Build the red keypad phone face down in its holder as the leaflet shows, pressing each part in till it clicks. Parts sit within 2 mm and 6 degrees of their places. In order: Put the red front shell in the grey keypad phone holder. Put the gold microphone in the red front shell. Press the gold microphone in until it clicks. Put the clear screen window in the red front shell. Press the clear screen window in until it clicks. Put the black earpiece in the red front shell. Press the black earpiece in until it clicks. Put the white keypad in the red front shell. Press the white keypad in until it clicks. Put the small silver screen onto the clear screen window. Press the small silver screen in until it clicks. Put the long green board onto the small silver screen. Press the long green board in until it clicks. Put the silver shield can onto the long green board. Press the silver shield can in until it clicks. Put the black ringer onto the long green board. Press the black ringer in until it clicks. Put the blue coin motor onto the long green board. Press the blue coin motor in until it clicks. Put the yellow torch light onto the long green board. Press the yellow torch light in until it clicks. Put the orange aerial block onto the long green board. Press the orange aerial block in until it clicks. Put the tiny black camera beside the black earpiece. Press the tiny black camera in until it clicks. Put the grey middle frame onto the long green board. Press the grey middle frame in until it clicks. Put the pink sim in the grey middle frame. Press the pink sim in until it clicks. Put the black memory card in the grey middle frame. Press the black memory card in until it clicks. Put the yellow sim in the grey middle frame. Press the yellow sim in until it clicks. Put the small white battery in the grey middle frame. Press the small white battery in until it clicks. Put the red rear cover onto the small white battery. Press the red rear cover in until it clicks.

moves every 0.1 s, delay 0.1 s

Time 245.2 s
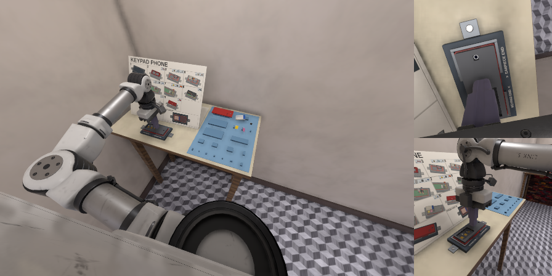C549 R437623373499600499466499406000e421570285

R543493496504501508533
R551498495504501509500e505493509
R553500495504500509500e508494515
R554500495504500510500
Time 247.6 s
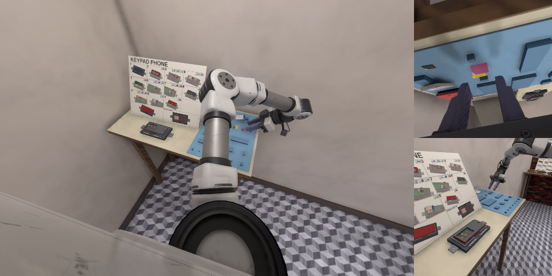C549 R550625375433568528463502407033e507552337

R500502500
hold
hold
R498501501
R497503502499499500500
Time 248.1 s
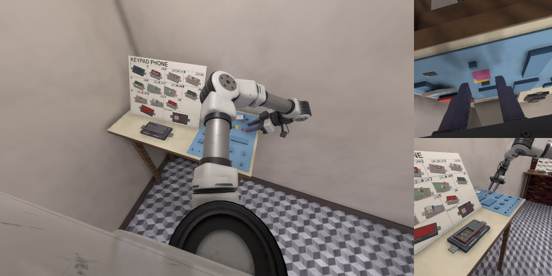C549 R550626375433568529462502407033e508553337

R494505503498498499500
R492507504497498499500
R492507504
R493507503
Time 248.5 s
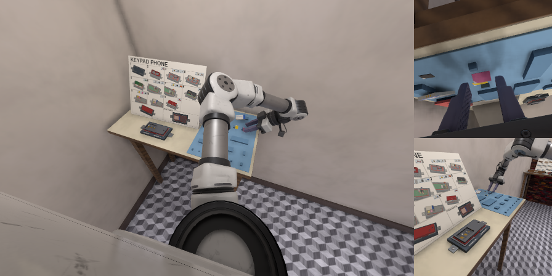C549 R548628376433570526464500407033e506554337

R495505502
R497504501
hold
R500501500
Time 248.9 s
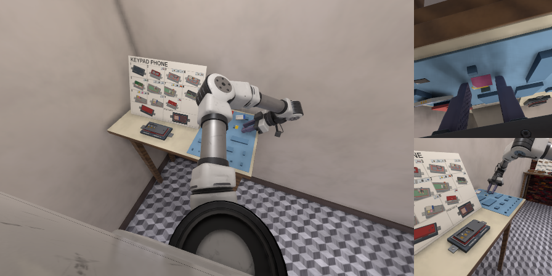C549 R546630377433570525464499407033e505555338

R500500500499500500490
hold
hold
hold
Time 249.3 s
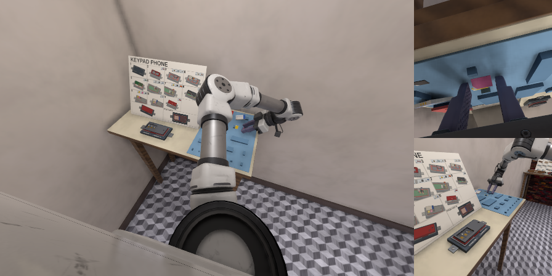C549 R546630377433570525464499407033e505555338

hold
hold
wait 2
R502495499
R504489498
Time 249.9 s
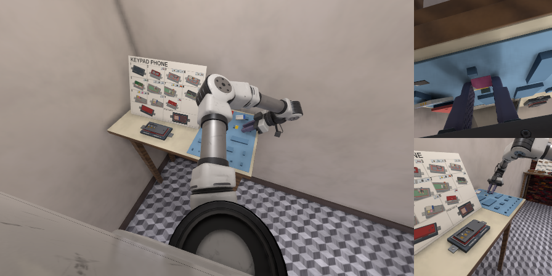C549 R546630377433570525464499407025e505555338

R503481497500500499500
R497477496500500497500
R482478495499500495500
R467484495497500493500
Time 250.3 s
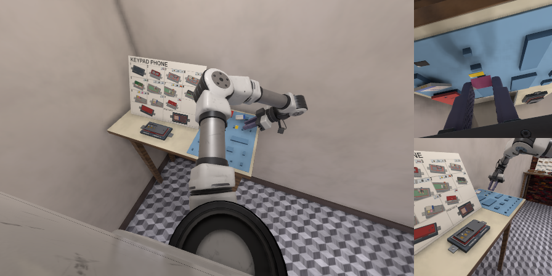C549 R546623376435572525464500407025e503551337

R454491497496499492500
R448497498496499491500
R446500498496500490500
R446500497496500490500
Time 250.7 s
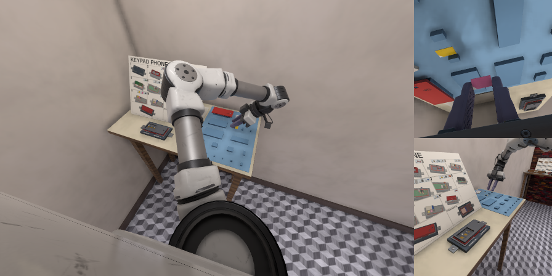C549 R527620374444580521465499407025e483545332

R446499498496500491500
R445500498496500491500e440509471
R445500499496499491500e440519470
R445501500496499490500e446518467
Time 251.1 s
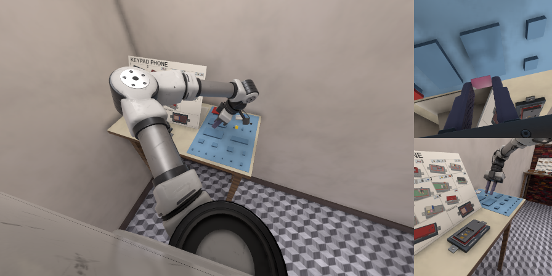C549 R505620373455588516464499407025e459543321

R446500501497500491500e455510464
R446500502497500491500
R446500503496499491500
R445500503496499490500
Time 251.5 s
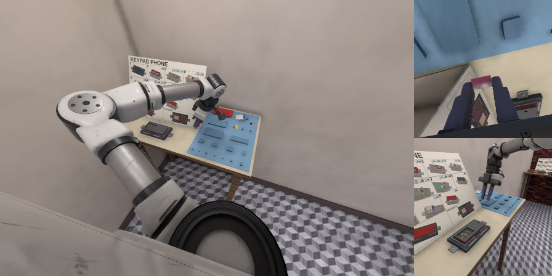C549 R483619374468594511465499406025e440549307

R445500503496500491500
R445500503497500491500
R446501504496500491500
R446500504496500491500
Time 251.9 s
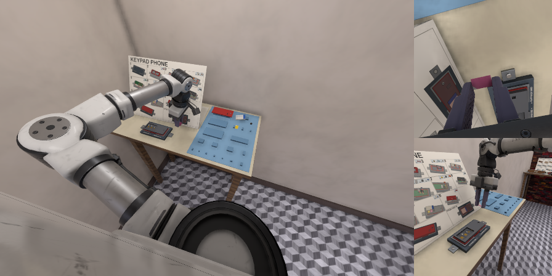C549 R461620375481598506465499406025e429553295

R446500504497500491500
R446500504497499491500
R448501504497499491500
R453502503497500492500
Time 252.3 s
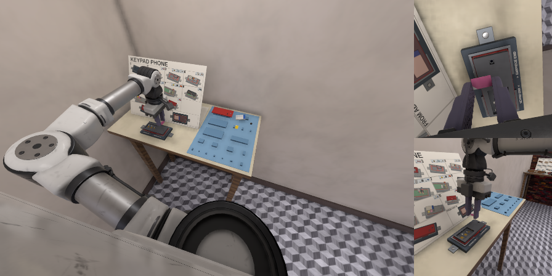C549 R440620377494600501465499406025e424558288

R463508502497500494500
R474513502498500496500
R487515501
R495512501
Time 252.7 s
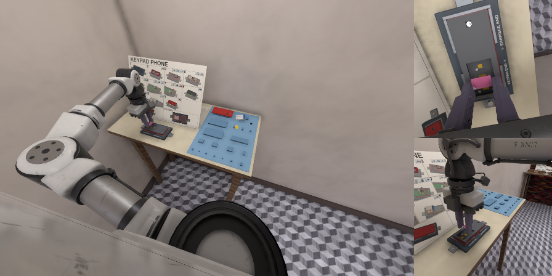C549 R426623377503600497465498406025e423563288

R500506500
hold
hold
hold
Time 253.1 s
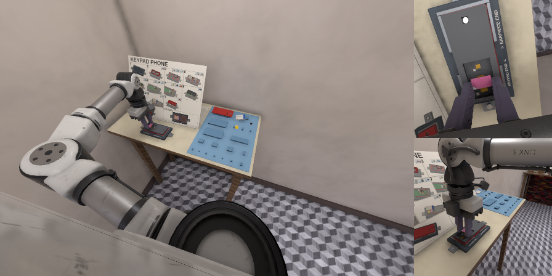C549 R426626377503600497465498406025e423565288

R500501501500500499500
R500503501
R501504500
R501503500
hold
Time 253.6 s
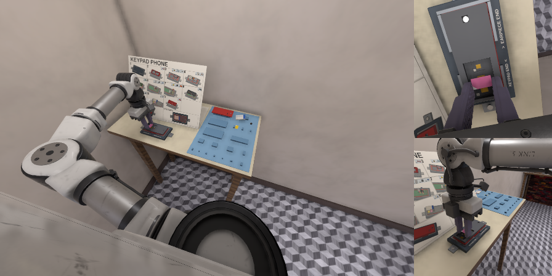C549 R426626378503600497465499406025e423566289

hold
hold
R500500500499500499504
hold
R500501500500500500500
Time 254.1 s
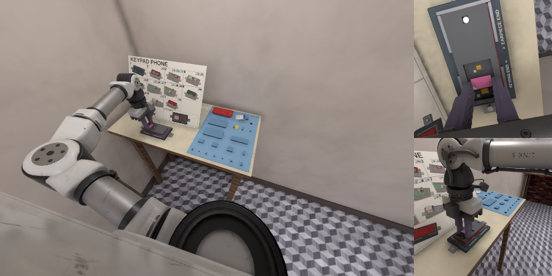C549 R426627378504600497465499406025e423566289

hold
R500499499
R500496500
R501495500
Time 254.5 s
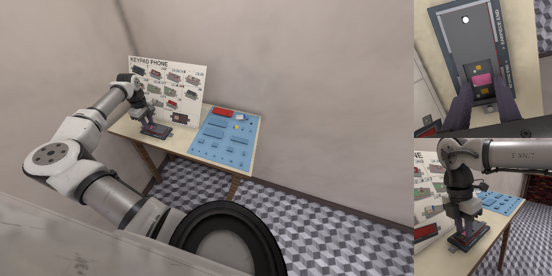C549 R426627377504600497465499406029e423566289

R503497499501500502500
R504499499501500503500
R503500499501499503500
R502500499501499502500
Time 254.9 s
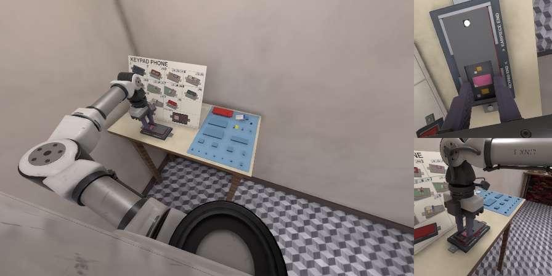C549 R427626377502600498465499406029e423565288

hold
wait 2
R500500500500500500471
hold
hold
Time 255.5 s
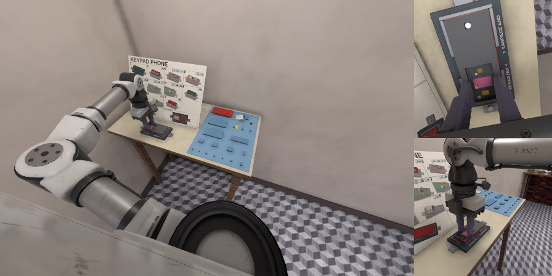C549 R427626377500600499466499406029e423564287

hold
hold
hold
R500501500
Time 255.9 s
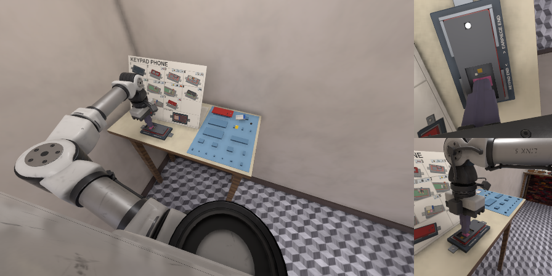C549 R427626377500600499466499406000e423564287

R500504500
R500507500
R500508500
R500508500
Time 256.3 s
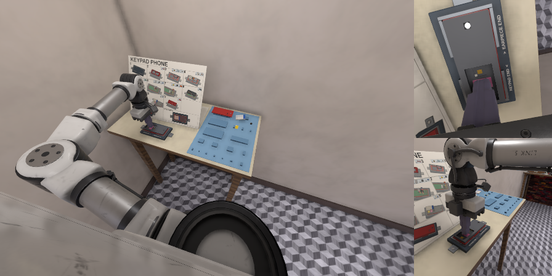C549 R427627377500600499466499406000e422565287

R500506500
R500505500
hold
hold
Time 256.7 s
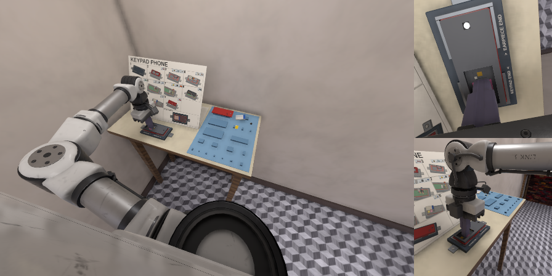C549 R427629377500600499466499406000e422566288

R500499500
R501493500
R507483500
R515477499
R530480498500501500500
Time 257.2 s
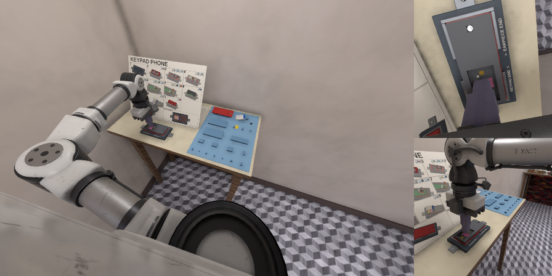C549 R429624377500600499466499406000e423564287

R544487497500502500510
R553494496500502500507
R556497496
R557500497
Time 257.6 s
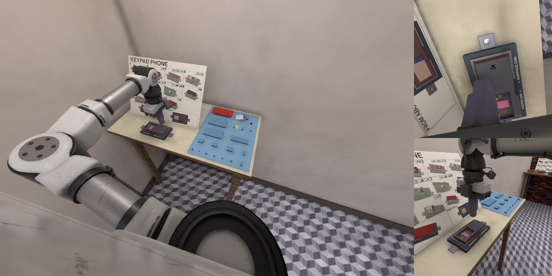C549 R446620375499600499464499407000e424560288

R558500497500501500500
R557500496
R557500496500502500500
R557500498
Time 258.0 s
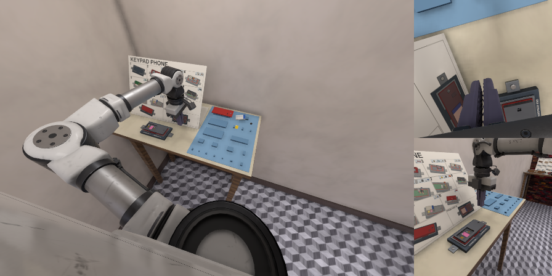C549 R470619374499600499463499407004e427558294

R557500500
R557500503500501499500
R556500506
R556500509500502499500
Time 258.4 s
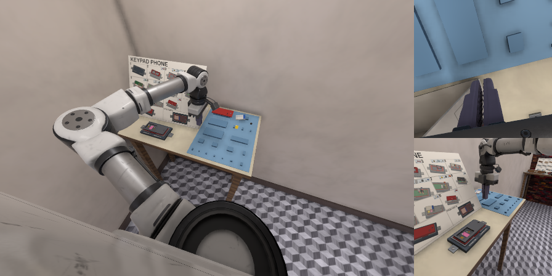C549 R493619375499600499461499408004e434556304

R556500511
R556500512
R555500514500501500500
R555500515
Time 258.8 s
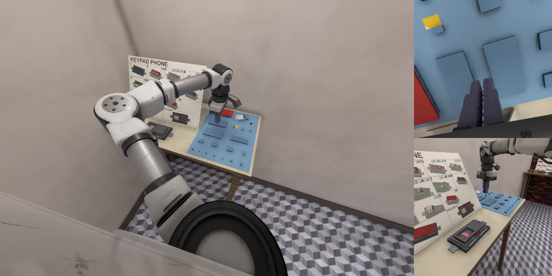C549 R515619379499600499460499408004e447556317

R555500516500501500500
R555500516501501500500
R554500515501502500500
R550501514
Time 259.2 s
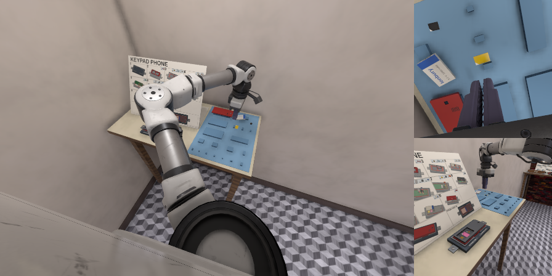C549 R537619385498600499459499409004e465557329

R545504513
R533511510
R522516506500501499500
R510516503
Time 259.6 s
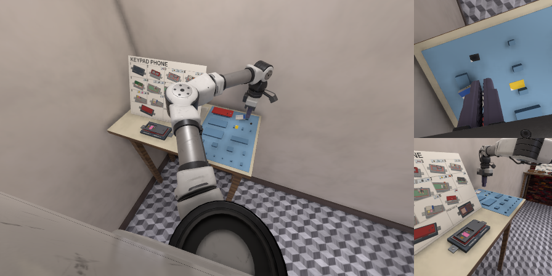C549 R553622390498600499458498409004e481560336

R504512501
R500507501501500500500
hold
hold
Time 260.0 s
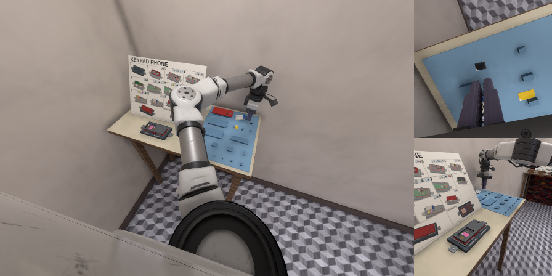C549 R555627391499600500457499410004e484562337

hold
R500504500
R500508499
R500513499
R500514500
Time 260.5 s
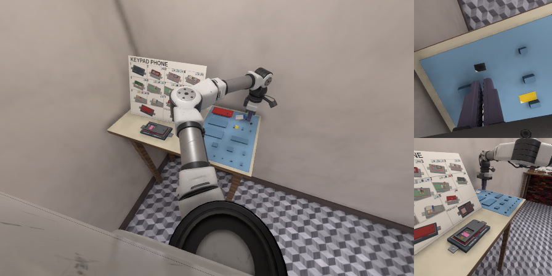C549 R555629390499600500457499410004e483563337

R500512500
R500507500
R501503499
R502501499500499500500
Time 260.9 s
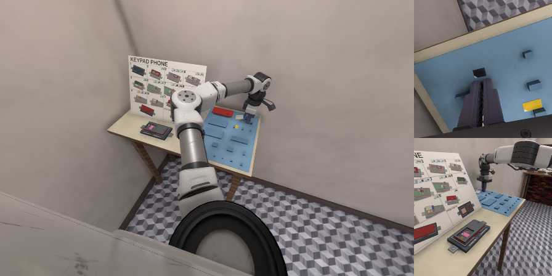C549 R555633390499600500457499410004e483565337

R502501499500498500500
R502501499500497500500
R502501498500497500500
R502501498500496500500
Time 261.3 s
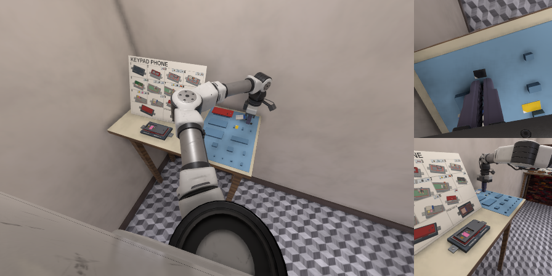C549 R556633390499600500460499409004e484565337

R502501499500496500500
R501501499500496500500
R502501499500497500500
R503501498500498500500
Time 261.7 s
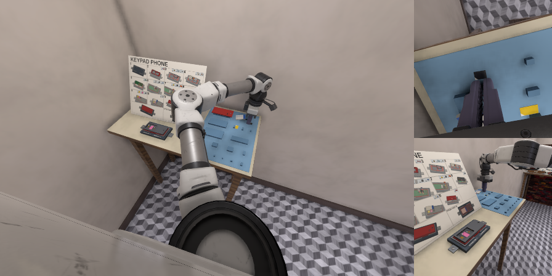C549 R556633390498600500464499407004e484565337

R506501497
R509501496500499499500
R512501496
R513501496500500500500
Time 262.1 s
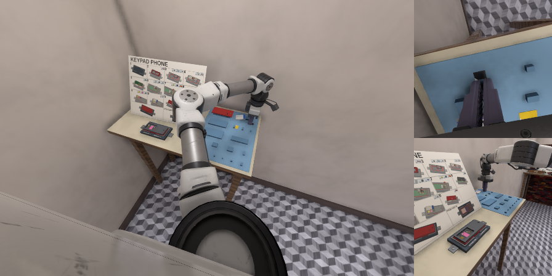C549 R558633389499600500466499406004e485565337

R512501496
R510501497
R507501498
R505501498
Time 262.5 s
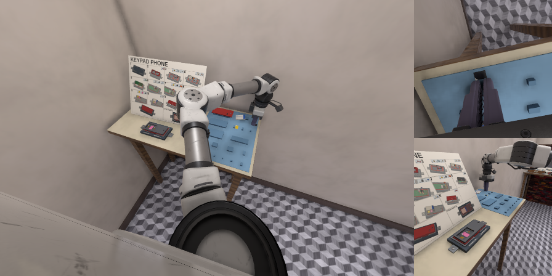C549 R562633387498600500466499406004e488565338

hold
hold
hold
hold
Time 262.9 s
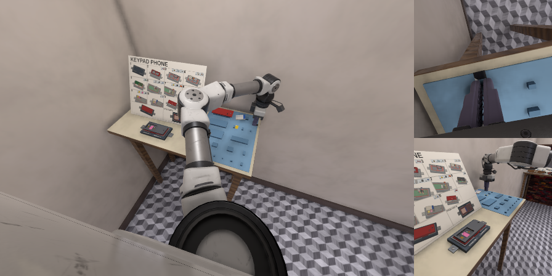C549 R563633387498600500466499406004e489565338

R501501500
R502500499
hold
hold
R499497501
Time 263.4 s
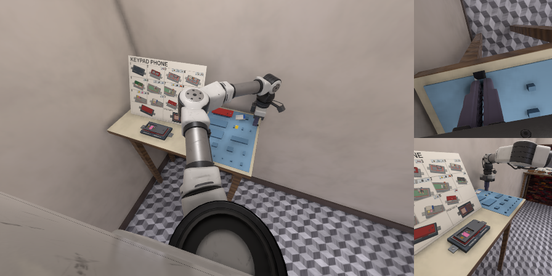C549 R564633387499600500466499406004e489565338

R499494501500500500517
R502495500
R507498498
R513500495
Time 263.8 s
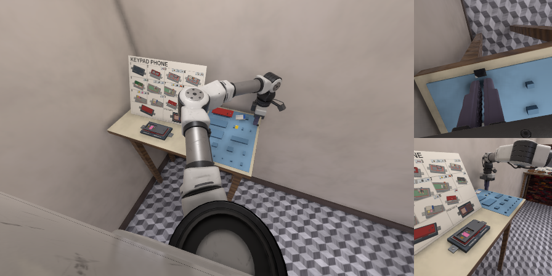C549 R564631387499600500466499406012e489564338

R515500494
R513500495
R509500497
hold
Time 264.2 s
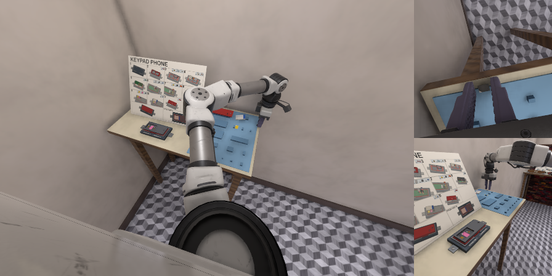C549 R569631385498600500466499406021e493564339

R502501500
R501503500
R500505500
R500505500
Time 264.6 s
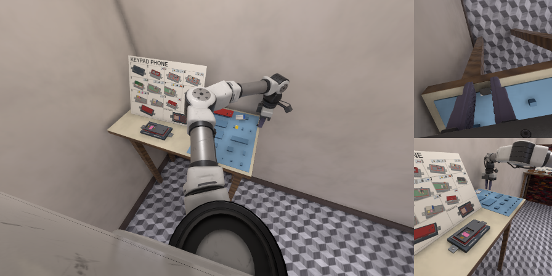C549 R570632384499600500466499406021e494565339

R500503500
R500502500
hold
R500500500500500500492
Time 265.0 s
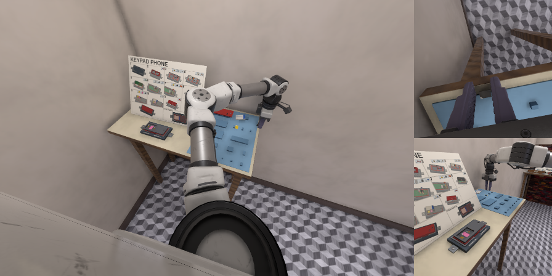C549 R570633384498600500466499406021e494565339

hold
hold
hold
hold
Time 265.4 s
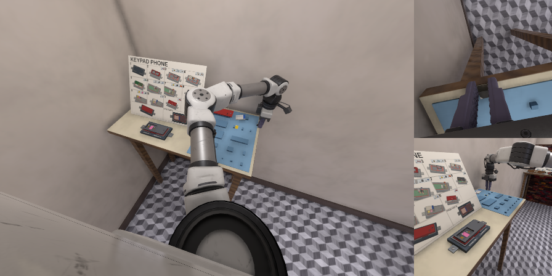C549 R570633384499600500466499406015e494565339

hold
R500494500
R499487500
R493477499
R484472497
R469474495
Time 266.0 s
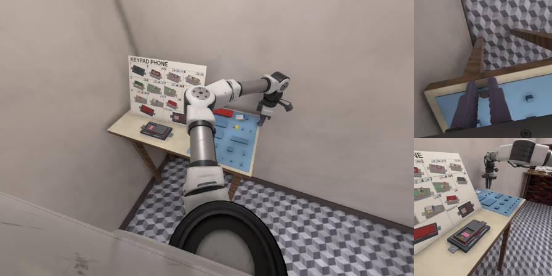C549 R569628384498600500466499406015e493563338

R454480493
R445489492
R443495492
R442500491
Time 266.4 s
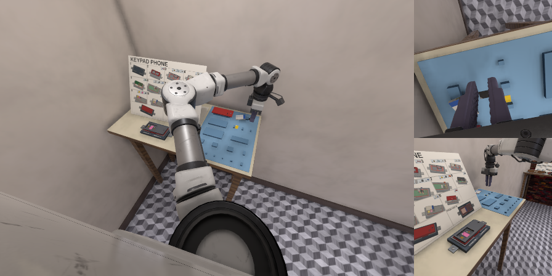C549 R553620382499600500466500406015e477557334

R441500491
R441500491499500500500
R441500491
R442500491
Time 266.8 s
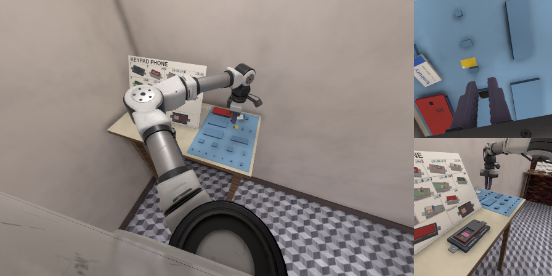C549 R530619378499600500466500406015e457556325

R442500492
R442500493
R441501494
R441500495
